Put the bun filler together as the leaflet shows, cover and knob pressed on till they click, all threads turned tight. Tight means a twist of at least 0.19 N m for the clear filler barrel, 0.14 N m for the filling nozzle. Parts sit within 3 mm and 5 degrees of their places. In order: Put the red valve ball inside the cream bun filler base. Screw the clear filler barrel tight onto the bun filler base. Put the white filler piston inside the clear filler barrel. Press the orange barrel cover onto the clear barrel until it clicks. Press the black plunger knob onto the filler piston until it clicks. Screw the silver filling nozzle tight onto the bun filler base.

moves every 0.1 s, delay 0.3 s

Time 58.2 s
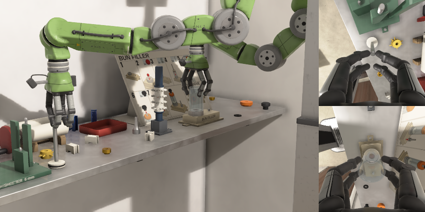C512 R536588725500600500431499572047t518468646i518531646m482532646r482468647e601551690 L430590593500600499452501587013t518516645i518487644m482489644r482511644e507524598

R509476510i500505500r500495500
R519486523r500499500 Lt500499500i500501500
R528497536
R534505544499499500500 L502499501
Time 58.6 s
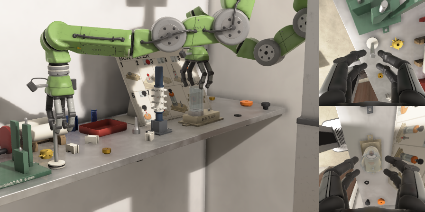C512 R538578728500600501431499572063t518461646i518540646m482539646r482459647e600544691 L430590593500600500451500587026t518521647i518479647m482481647r482519647e507525598

R536510548500499500500
R537513549
R537515549
R537515548
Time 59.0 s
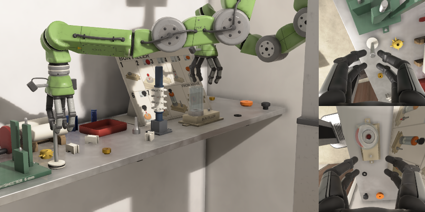C512 R552580747499600499430500572063t518460646i518540646m482539646r482459647e604544695 L430590594500600500451500587024t518520647i518480647m482481647r482519647e507525598

R537515548501499500500
R538515549
R538515549
R537515549
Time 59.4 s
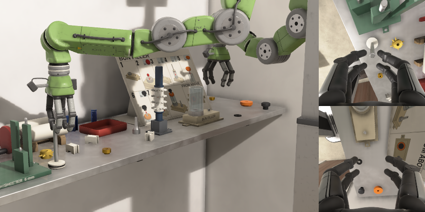C512 R567587767499600499430500571063t518460646i518540646m482539646r482459647e606547703 L430590593500600500451500587024t518520647i518480647m482481647r482519647e507525598

R536515549501499499500 L501499500
R537515549
R536515548
R535514546
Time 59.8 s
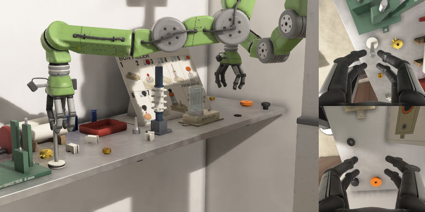C512 R581593785500600499429501571063t518460646i518540646m482539646r482460647e608546715 L430590594500600499451500587024t518520647i518480647m482481647r482519647e507525598

R532512542
R525509533
R517506523502499501500
R509502512
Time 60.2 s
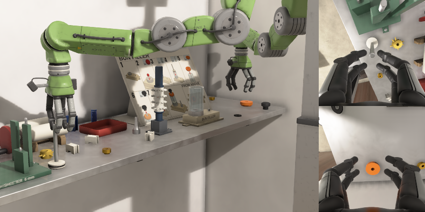C512 R595599804500600499429501571063t518460646i518540646m482539646r482460647e611541729 L430590594500600499451500587024t518520647i518480647m482481647r482519647e507525598

R503500503501500500500
hold
R499499499
Lt500497500i500503500m500503500r500497500
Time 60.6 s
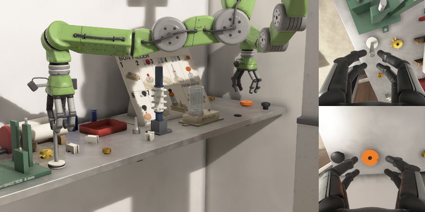C512 R600601810499600499429500570063t518460646i518540646m482539646r482460647e613538734 L430590594499600499451500587024t518520647i518480647m482481647r482519647e507525598

Lt500494500i500505500m500505500r500495500
Li500505500m500505500r500495500
Lt500494500i500506500m500505500r500495500
Lt500494500i500506500m500505500r500495500
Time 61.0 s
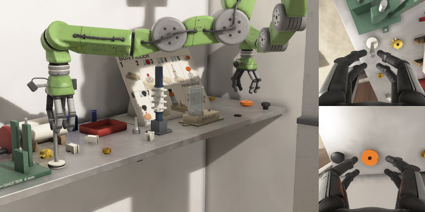C512 R600601810500600500429500570063t518460646i518540646m482539646r482460647e613539734 L430590594500600499451500587019t518517647i518482647m482483647r482517647e507525598

Lt500494500i500506500m500505500r500495500
Lt500500499i500501500m500505500r500495500
Li500501499m500505500r500495500
Lt500500499m500505500r500495500
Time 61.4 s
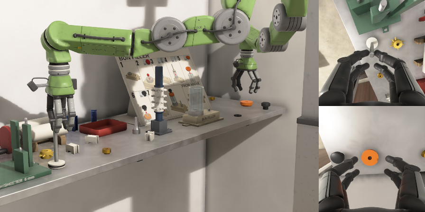C512 R600601810500600500429500570063t518460646i518540646m482539646r482460647e613539734 L430590594499600499451500587009t518511648i518487648m482488647r482512647e507525598

Lt500496498i500506497m500504498r500496498
Lt500489496i500515494m500512494r500488494
Lt500483493i500524489m500519489r500481489
Lt500482491i500526487m500522487r500478487
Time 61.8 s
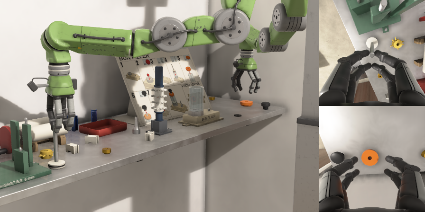C512 R600601810500600500429500570063t518460646i518540646m482539646r482460647e612539734 L430590594500600499451500587009t518512647i518487647m482493646r482507646e507525598

Lm500521488r500479488
R501499499 L501497499
L501486500t500483492
L503472502
L508458508500501500500
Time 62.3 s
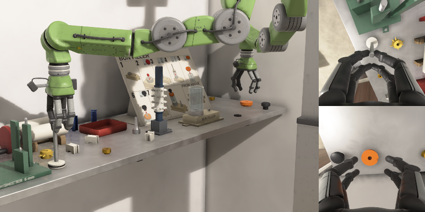C512 R600601810500600500429500570063t518460646i518540646m482539646r482460647e613539734 L430590594500600499451500587006t518510646i518489646m482495645r482505645e507525598

L514450516500503499500
L522450528500504499500
L527455538500505499500
L529463547500507499500
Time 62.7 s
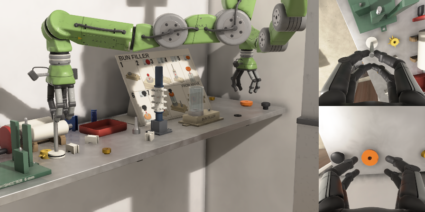C512 R600601810500600500429500570063t518460646i518540646m482539646r482460647e613539734 L433574597499600499453500588006t518510646i518489646m482495645r482505645e510519599

L526469552500508499500
L522475557500507498500e509490521
L517478560501507498500e502491522
L514480561501507499500
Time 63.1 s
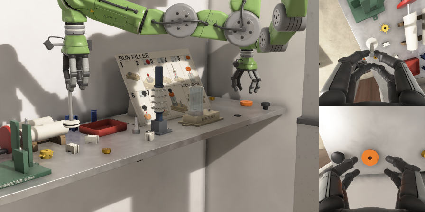C512 R600601810500600500429500570063t518460646i518540646m482539646r482460647e613539734 L442560612498600499460500592006t518510646i518489646m482495645r482505645e519514606

L515480561500507499500
L518481560500507499500
L521481559501506500500
L524482558501506500500
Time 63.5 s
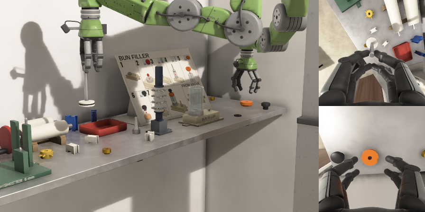C512 R600601810500600500429500570063t518460646i518540646m482539646r482460647e612538734 L450550641500600499470501595006t518510646i518489646m482495645r482505645e520509615

L526482557501506500500
L529483556501506500500
L532484554501506500500
L536486551501506500500
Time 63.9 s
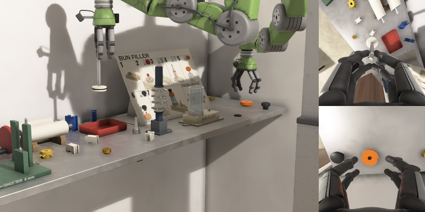C512 R600601810500600500429500570063t518460646i518540646m482539646r482460647e613539734 L458543663499600499478501598006t518510646i518489646m482495645r482505645e521504626

L540488549501505499500
L543490546501505499500
L546492544501506500500
L550495541501506500500
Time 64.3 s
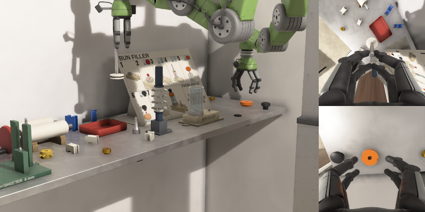C512 R600601811500600500429500570063t518460646i518540646m482539646r482460647e613539734 L472537686499600499486501599006t518510646i518489646m482495645r482505645e526500636

L553498538501506500500
L555502533501506499500
L556506530501507499500
L557511526500507500500
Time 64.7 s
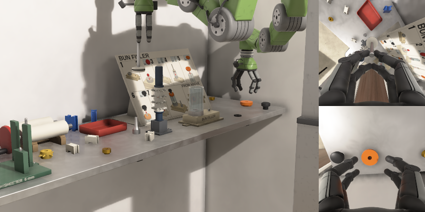C512 R600601811500600500429500570063t518460646i518540646m482539646r482460647e613539734 L495535707499600499496501600006t518510646i518489646m482495645r482505645e534499645

L556514522500507500500
L549516517501506499500e520511508
L542516513501505499500e517508505
L536517508501505499500e515508502
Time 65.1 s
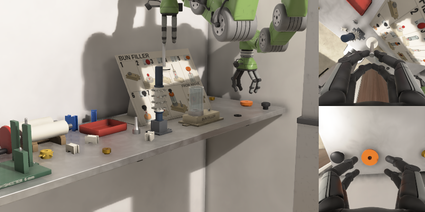C512 R600601811500600500429500570063t518460646i518540646m482539646r482460647e612539734 L519539718499600499506501600006t518510646i518489646m482495645r482505645e543503650

Re500499502 L533518504500505500500e514513501
L528515505501504500500
L522513507501503500500
L512507505
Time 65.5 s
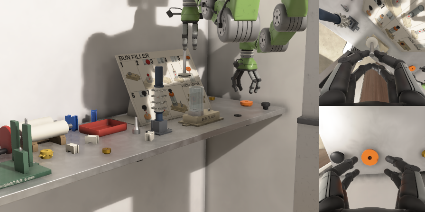C512 R600601811500600500429500570063t518460646i518540646m482539646r482460647e612539734 L533546723500600499512501599006t518510646i518489646m482495645r482505645e550507651

L504502501500501499500
hold
hold
hold
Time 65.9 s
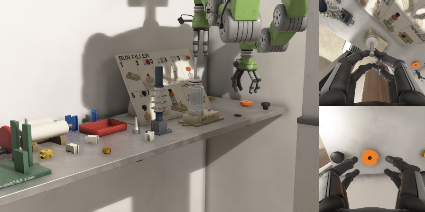C512 R600601811500600500429500570063t518460646i518540646m482539646r482460647e612539734 L541551726499600500516500599006t518510646i518489646m482495645r482505645e552510652

hold
hold
hold
hold
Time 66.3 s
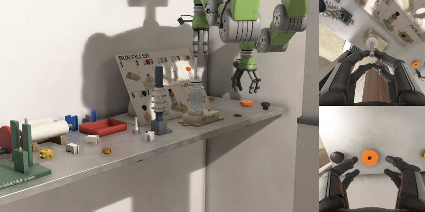C512 R600601810500600500429500570063t518460646i518540646m482539646r482460647e612539734 L541551726500600500516500599006t518510646i518489646m482495645r482505645e552510652

hold
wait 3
L500498497
hold
hold
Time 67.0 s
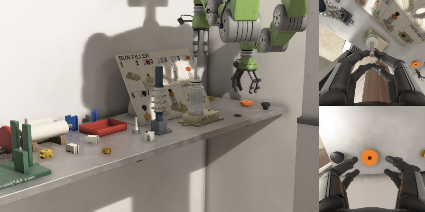C512 R600601811500600500429500570063t518460646i518540646m482539646r482460647e612539734 L541551726500600500516500599006t518510646i518489646m482495645r482505645e552510652

Lt500483491i500524488
L500499498
L500500498
L501504497
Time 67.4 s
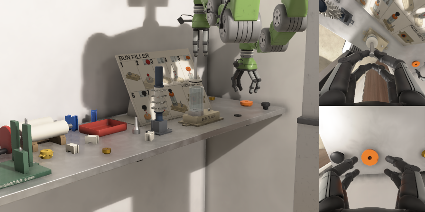C512 R600601811500600500429500570063t518460646i518540646m482539646r482460647e612539734 L540550725500600500516500599006t518510646i518489646m482495645r482505645e552510652

L502509496
L502510497
L501509498
L501504498
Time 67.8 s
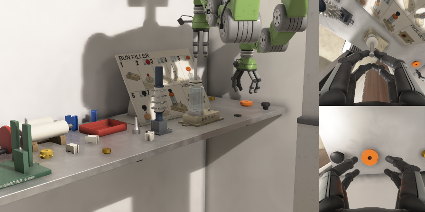C512 R600601811500600500429500570063t518460646i518540646m482539646r482460647e612539734 L541552725500600500516500599006t518510646i518488646m482495645r482505645e552511651

hold
L500499498
hold
hold
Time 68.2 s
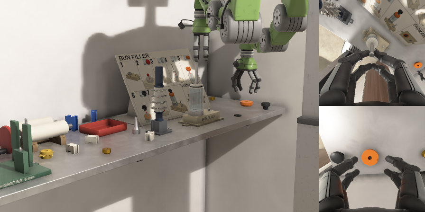C512 R600601811500600500429500570063t518460646i518540646m482539646r482460647e612539734 L541555725500600500516500599006t518510646i518488646m482495645r482505645e553513651

L500509498
L500519498
L500528498e501514497
Re500497502 L500532498e501517498
